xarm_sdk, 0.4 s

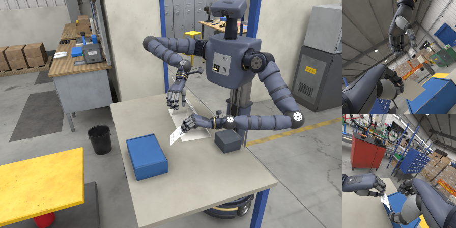R 492 46 1136, 17 24 -96, 92 30 24, 60, tips 15 9 124, 21 85 126, 4 85 125, -12 85 122, -28 87 109. L 528 118 1047, 60 -51 -62, -47 40 -79, 0, tips 15 -42 124, 21 -54 125, 4 -53 124, -13 -50 121, -27 -52 109. Base. Camera 1184 844 1720, -53 -67 -51, -77 64 -5
right.set_servo_cartesian([492.2, 45.9, 1135.7, 165.9, -9.7, 110.5])
right.set_gripper_position(534)
right.move_thumb(15.3, 9.3, 124.4)
right.move_index(21.0, 84.6, 125.5)
right.move_middle(4.3, 84.7, 125.4)
right.move_ring(-12.1, 85.1, 121.8)
right.move_little(-27.7, 87.0, 109.3)
left.set_servo_cartesian([527.8, 118.3, 1046.5, -128.1, -0.3, -130.2])
left.set_gripper_position(0)
left.move_thumb(15.4, -42.4, 124.0)
left.move_index(21.3, -54.1, 124.7)
left.move_middle(3.8, -52.9, 124.4)
left.move_ring(-12.5, -50.3, 121.3)
left.move_little(-27.3, -51.9, 109.1)
base.move(0.0, 0.0, 0.0)

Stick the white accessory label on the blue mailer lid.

right.set_servo_cartesian([514.0, 15.3, 1112.6, 168.6, -7.9, 114.6])
right.set_gripper_position(444)
right.move_thumb(15.3, 21.3, 124.4)
right.move_index(21.1, 79.6, 125.5)
right.move_middle(4.3, 81.6, 125.4)
right.move_ring(-12.1, 82.1, 121.8)
right.move_little(-27.7, 84.0, 109.3)
left.set_servo_cartesian([550.3, 93.9, 1055.4, -129.4, -0.5, -126.7])
left.move_thumb(15.5, -50.8, 121.0)
left.move_index(20.7, -47.9, 122.2)
left.move_middle(4.1, -49.6, 122.9)
left.move_ring(-12.5, -50.2, 121.3)
left.move_little(-27.3, -52.4, 109.1)
base.move(-0.1, 0.0, 0.0)
